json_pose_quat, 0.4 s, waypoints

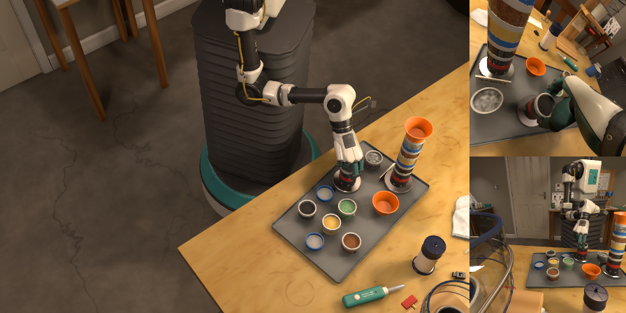R 427 -340 835, 0 0 -100, 66 -75 0, 49, tips 15 15 124, 24 79 125, 6 79 125, -10 43 56, -22 42 51. Base. Camera 524 -1347 2257, -25 52 -82, 92 39 -3
{"arm": {"position": [0.427, -0.340, 0.835], "rotation": [0.000, -0.936, -0.352, -0.002], "gripper": 0.049, "thumb": [0.015, 0.015, 0.124], "index": [0.024, 0.079, 0.125], "middle": [0.006, 0.079, 0.125], "ring": [-0.010, 0.043, 0.056], "little": [-0.022, 0.042, 0.051]}, "base": [0.000, 0.000, 0.000]}

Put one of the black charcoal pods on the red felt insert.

{"arm": {"position": [0.427, -0.341, 0.834], "gripper": 0.061, "thumb": [0.015, 0.007, 0.124], "index": [0.024, 0.087, 0.125], "middle": [0.006, 0.086, 0.125], "ring": [-0.011, 0.042, 0.056]}, "base": [0.000, 0.000, 0.001]}
